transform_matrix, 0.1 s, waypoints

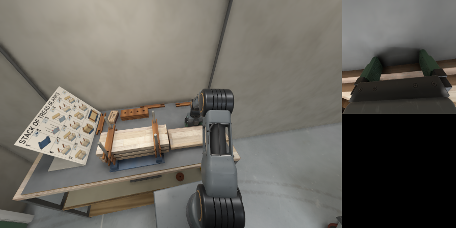R 552 -118 26, 0 1 -100, -3 -100 -1, 90. Base. Head -12 46. Camera 19 150 727, 68 -14 -72, -20 -98 0
matrix: 0.999 -0.032 0.000 0.552 -0.032 -0.999 0.011 -0.118 0.000 -0.011 -1.000 0.026; gripper: 0.090
base: 0.000 0.000 0.000
head: -0.203 0.798

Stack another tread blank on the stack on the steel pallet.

matrix: 1.000 -0.028 -0.013 0.509 -0.028 -1.000 0.006 -0.117 -0.013 -0.006 -1.000 0.024
base: 0.000 0.000 -0.001
